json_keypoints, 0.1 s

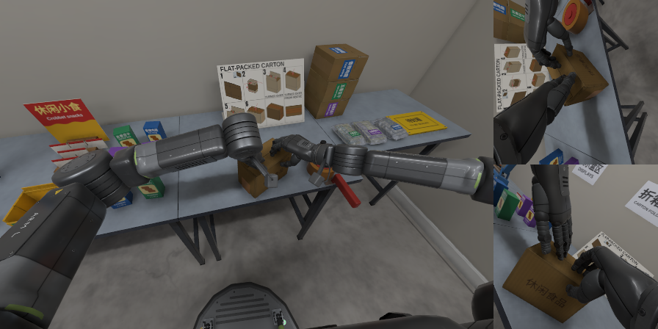R 499 -164 929, 37 31 -88, 67 57 48, 32, tips 15 24 124, 21 70 125, 4 72 125, -13 69 121, -28 71 109. L 443 -22 944, 14 47 -87, -63 72 29, 30, tips 55 -104 74, 25 -145 96, 3 -153 103, -18 -144 97, -40 -123 85. Base. Head -6 46. Camera 91 -10 1373, 66 -7 -75, -11 -99 0
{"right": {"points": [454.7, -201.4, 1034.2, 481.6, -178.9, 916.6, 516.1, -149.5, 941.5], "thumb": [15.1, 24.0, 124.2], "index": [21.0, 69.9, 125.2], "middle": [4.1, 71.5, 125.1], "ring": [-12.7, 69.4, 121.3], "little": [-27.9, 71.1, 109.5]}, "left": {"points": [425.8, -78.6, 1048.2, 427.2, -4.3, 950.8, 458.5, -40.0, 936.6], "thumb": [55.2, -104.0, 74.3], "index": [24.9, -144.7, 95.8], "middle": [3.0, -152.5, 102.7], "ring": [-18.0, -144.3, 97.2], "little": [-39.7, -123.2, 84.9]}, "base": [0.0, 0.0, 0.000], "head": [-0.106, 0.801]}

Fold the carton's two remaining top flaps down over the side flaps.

{"right": {"points": [455.6, -201.0, 1031.9, 481.8, -178.6, 914.2, 515.8, -149.8, 938.1], "thumb": [14.6, 24.0, 124.2], "middle": [4.2, 69.4, 125.1], "ring": [-12.6, 71.3, 121.3], "little": [-27.8, 72.7, 109.4]}, "left": {"points": [430.2, -80.1, 1037.4, 431.9, -6.5, 941.1, 453.4, -30.5, 929.2], "thumb": [55.9, -104.3, 73.9], "index": [27.9, -140.7, 99.8], "middle": [8.0, -145.5, 110.7], "ring": [-18.1, -144.3, 97.2], "little": [-40.3, -123.1, 85.2]}, "base": [0.2, 0.0, 0.000]}
